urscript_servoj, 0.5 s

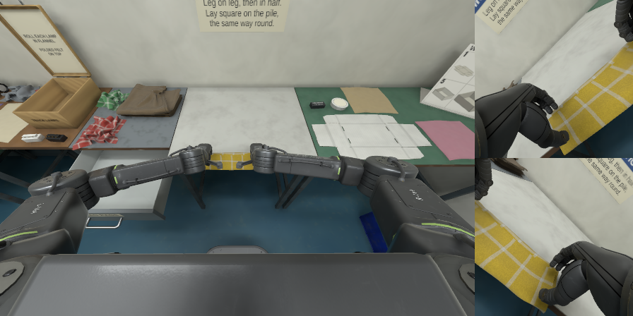R joints 56 34 -89 110 13 -75 85, 502 -69 825, 12 0 -99, 99 2 12, 40, tips 13 14 104, 18 66 105, 3 68 105, -11 66 102, -23 68 92. L joints 50 43 -81 113 12 -71 79, 501 120 825, 12 0 -99, -99 1 -12, 39, tips 13 -14 104, 18 -65 105, 4 -65 105, -10 -66 102, -23 -67 92. Torso joints 731. Base. Head 0 56. Camera 125 0 1389, 56 0 -83, 0 -100 0
servoj([0.9813, 0.5982, -1.5548, 1.9138, 0.2264, -1.3095, 1.4863]) # right
rq_move(127) # right
set_thumb([0.013, 0.014, 0.104]) # right
set_index([0.018, 0.066, 0.105]) # right
set_middle([0.003, 0.068, 0.105]) # right
set_ring([-0.011, 0.066, 0.102]) # right
set_little([-0.023, 0.068, 0.092]) # right
servoj([0.8664, 0.7425, -1.4176, 1.9734, 0.2105, -1.2465, 1.3771]) # left
rq_move(132) # left
set_thumb([0.013, -0.014, 0.104]) # left
set_index([0.018, -0.065, 0.105]) # left
set_middle([0.004, -0.065, 0.105]) # left
set_ring([-0.010, -0.066, 0.102]) # left
set_little([-0.023, -0.067, 0.092]) # left
set_torso([0.731])
set_base([0.000, 0.000, 0.0000])
set_head([-0.0025, 0.9782])

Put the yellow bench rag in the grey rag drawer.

servoj([0.7593, 0.6669, -1.6432, 2.0315, -0.4425, -1.3546, 1.6879]) # right
rq_move(130) # right
set_thumb([0.013, 0.013, 0.104]) # right
set_index([0.018, 0.065, 0.105]) # right
set_middle([0.003, 0.065, 0.105]) # right
set_little([-0.023, 0.067, 0.092]) # right
servoj([0.6558, 0.8245, -1.5275, 2.0838, -0.4824, -1.2336, 1.6709]) # left
rq_move(130) # left
set_thumb([0.013, -0.013, 0.104]) # left
set_middle([0.004, -0.065, 0.106]) # left
set_base([0.000, 0.000, -0.0001])
set_head([-0.0054, 0.9779])
